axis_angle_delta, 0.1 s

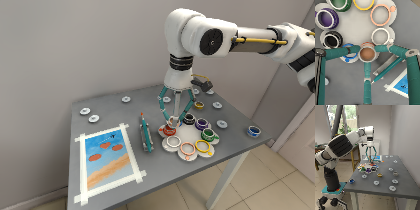R 571 -30 72, 1 0 -100, -1 100 0, 33, tips 0 -24 199, 20 12 199, -20 11 199. Base. Camera 244 174 441, 72 -31 -62, -39 -92 1

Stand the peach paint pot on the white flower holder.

position: -6.3 -0.9 -0.6; rotation: -0.10 0.99 0.03 0.7; gripper: 1.9; thumb: 0.0 1.2 -0.3; index: -1.8 -1.1 -0.7; middle: 1.8 -1.1 -0.7
base: 0.0 0.0 0.0
